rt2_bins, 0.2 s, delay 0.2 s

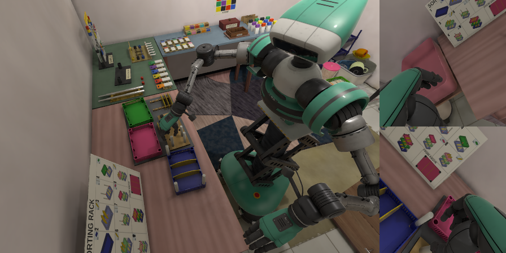R 583 -118 143, 1 0 -100, 98 18 1, 25, tips 15 20 124, 15 75 126, 6 43 74, -10 40 66, -22 39 60. L 426 419 236, 0 -1 -100, -100 1 0, 96, tips 15 12 123, 21 -106 124, 4 -106 125, -13 -107 122, -28 -104 102. Base. Camera 668 486 907, -20 -62 -76, -94 35 -4

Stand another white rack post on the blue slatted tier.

0 126 93 127 128 128 131 190 128 128 128 128 128 128 128 128 128 128 128 128 128 128 128 128 128 128 128 128 128 0 128 128 128 128 128 128 128 128 128 128 128 128 128 128 128 128 128 128
